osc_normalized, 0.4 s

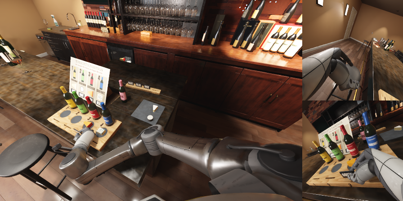R 577 257 55, 66 56 -51, 65 -76 1, 0, tips 17 40 134, 18 62 135, 7 48 68, -11 47 60. L 522 542 189, 81 -8 -58, -10 -100 0, 36, tips 13 -15 134, 16 -87 135, 7 -47 80, -11 -44 71. Base. Head -18 44. Camera 132 -21 634, 68 -23 -69, -31 -95 0

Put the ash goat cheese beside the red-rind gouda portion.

[0.000, 0.000, 0.000, 0.000, 0.000, 0.000, 0.93, -0.003, -0.007, 0.000, -0.003, 0.006, 0.000, 0.000, -0.005, 0.043, 0.000, -0.016, 0.056, 0.000, 0.000, 0.000, 0.000, 0.000, 0.000, 0.31, 0.000, 0.000, 0.000, 0.000, 0.000, 0.000, 0.000, 0.000, 0.000, 0.000, 0.000, 0.000, 0.000, 0.000, 0.000, 0.000, 0.000]
